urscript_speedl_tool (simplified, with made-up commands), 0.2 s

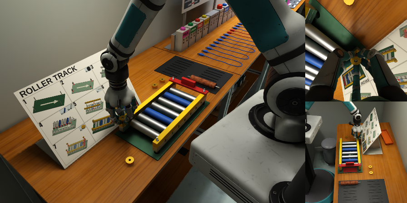R -121 584 627, 0 100 0, -68 0 74, 23, tips 0 -19 146, 18 -6 146, 11 14 146, -11 17 147, -20 -5 146. Base. Camera 662, -1 63 78, 100 1 0

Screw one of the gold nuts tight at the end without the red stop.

speedl(in_tool([0.000, 0.002, 0.001, -0.01, 0.00, 2.00]), a=5)
rq_move(243)
set_thumb([0.000, 0.000, 0.000])
set_index([0.000, 0.000, 0.000])
set_middle([0.000, 0.000, 0.000])
set_ring([0.000, 0.000, 0.000])
set_little([0.000, 0.000, 0.000])
set_base([0.000, 0.000, 0.00])
